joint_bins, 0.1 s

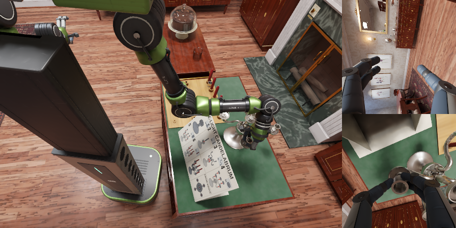R joints 86 16 85 -39 -100 -97, 46 -699 1019, 3 2 -100, 100 4 3, 17, tips 0 -18 143, 12 12 145, -12 20 146. L joints 14 -19 140 0 -81 0, 501 327 1232, 95 24 -18, -17 -4 -98, 80, tips 0 49 146, 12 -48 147, -12 -48 147. Torso joints 824. Base. Camera -347 -345 1817, 53 5 -85, 12 -99 2

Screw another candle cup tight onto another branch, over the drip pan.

128 128 128 128 128 128 6 128 119 132 128 133 130 128 136 131 128 128 128 128 128 128 162 128 128 128 128 128 128 128 128 128 128 128 128 128
